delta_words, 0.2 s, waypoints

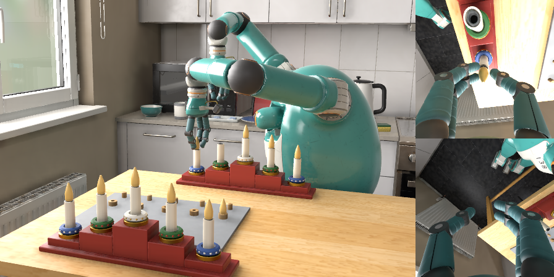R 38 217 1851, 1 100 1, 55 0 -84, 34, tips 0 -26 146, 12 24 146, -12 25 147. L -31 337 1574, 0 100 0, -51 0 -86, 18, tips 0 18 146, 12 -17 146, -12 -17 147. Base. Camera 467, 0 20 98, 100 -1 0

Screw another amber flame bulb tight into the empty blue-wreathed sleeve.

R right 0t500501500i500500500m500500500 L right 1 ccw 21 close 1i500500500m500500500 B500500500
